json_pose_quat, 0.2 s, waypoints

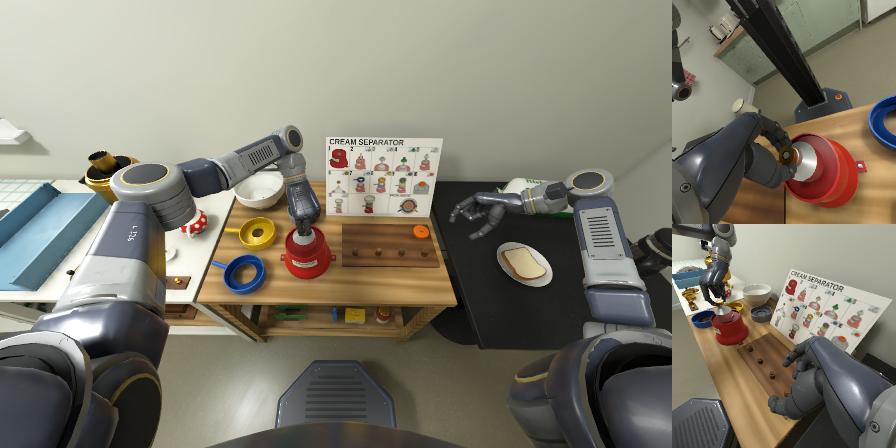R 471 -342 233, -30 49 -82, 85 52 0, 32, tips 15 14 124, 15 79 125, 6 44 74, -10 40 66, -21 39 60. L 506 98 188, 0 0 -100, 93 36 0, 23, tips 15 -27 124, 24 -65 125, 6 -65 126, -10 -43 56, -22 -42 51. Base. Head 0 52. Camera 110 -2 712, 61 0 -79, 0 -100 0
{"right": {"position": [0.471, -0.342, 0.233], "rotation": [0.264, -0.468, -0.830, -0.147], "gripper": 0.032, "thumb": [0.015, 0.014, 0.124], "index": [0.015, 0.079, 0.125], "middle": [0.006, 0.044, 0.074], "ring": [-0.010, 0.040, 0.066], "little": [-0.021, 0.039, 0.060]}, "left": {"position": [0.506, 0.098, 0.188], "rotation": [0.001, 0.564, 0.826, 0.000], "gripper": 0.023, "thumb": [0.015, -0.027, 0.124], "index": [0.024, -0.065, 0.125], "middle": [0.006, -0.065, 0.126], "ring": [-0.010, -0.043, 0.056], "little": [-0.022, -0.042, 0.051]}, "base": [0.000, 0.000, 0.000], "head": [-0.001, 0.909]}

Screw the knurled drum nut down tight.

{"right": {"position": [0.471, -0.343, 0.233], "ring": [-0.010, 0.041, 0.066], "little": [-0.021, 0.039, 0.059]}, "left": {"rotation": [0.002, 0.563, 0.827, 0.001], "gripper": 0.024, "thumb": [0.015, -0.026, 0.124], "index": [0.024, -0.067, 0.125], "middle": [0.005, -0.066, 0.126], "little": [-0.021, -0.042, 0.051]}, "head": [0.002, 0.908]}
